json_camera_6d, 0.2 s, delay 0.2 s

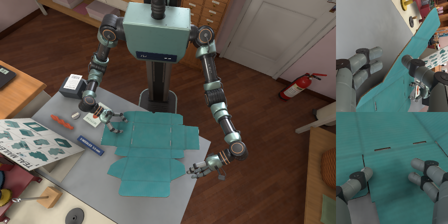R -278 86 934, 73 56 40, -30 78 -55, 55, tips 0 -38 146, 12 36 147, -12 33 146. L 113 287 716, -84 50 22, -49 -52 -70, 28, tips 0 23 145, 12 -22 146, -12 -22 146. Base. Camera 914, 7 -44 -90
{"right": {"position": [-0.278, 0.086, 0.934], "rotation": [0.619, -0.284, -0.733, -0.295, 0.780, -0.552], "gripper": 0.055, "thumb": [0.000, -0.038, 0.146], "index": [0.012, 0.036, 0.147], "middle": [-0.012, 0.033, 0.146]}, "left": {"position": [0.113, 0.287, 0.716], "rotation": [0.231, 0.692, -0.683, -0.495, -0.521, -0.695], "gripper": 0.028, "thumb": [0.000, 0.023, 0.145], "index": [0.012, -0.022, 0.146], "middle": [-0.012, -0.022, 0.146]}, "base": [0.000, 0.000, 0.000]}

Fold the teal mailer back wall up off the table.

{"right": {"position": [-0.284, 0.097, 0.948], "rotation": [0.640, -0.266, -0.721, -0.304, 0.774, -0.555], "gripper": 0.056, "thumb": [0.000, -0.033, 0.146], "index": [0.012, 0.036, 0.146], "middle": [-0.012, 0.046, 0.148]}, "left": {"position": [0.121, 0.311, 0.766], "rotation": [0.258, 0.742, -0.619, -0.428, -0.487, -0.761], "gripper": 0.018, "thumb": [0.000, 0.018, 0.145], "index": [0.012, -0.016, 0.146], "middle": [-0.012, -0.017, 0.147]}, "base": [0.000, 0.000, 0.001]}
